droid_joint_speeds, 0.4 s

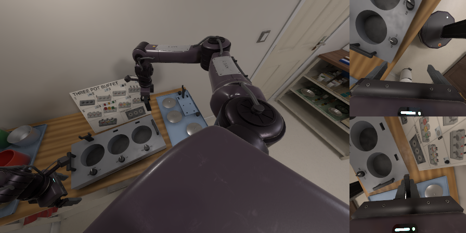R joints 87 55 -95 82 -73 3 70, 555 -313 228, 10 13 -99, 74 -67 -1, 11. L joints 110 42 -127 112 -62 5 -113, 436 193 215, 0 -1 -100, -100 -1 0, 110. Torso joints 920. Base. Head -49 55. Camera 104 -56 760, 37 -43 -82, -76 -65 0

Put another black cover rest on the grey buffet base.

[-0.11, -0.40, -0.04, -0.12, 0.17, 0.03, -0.42, 1.00, 0.00, 0.00, 0.00, 0.01, 0.00, 0.00, 0.00, 0.00, 0.000, 0.000, 0.000, 0.000, 0.00, 0.00]
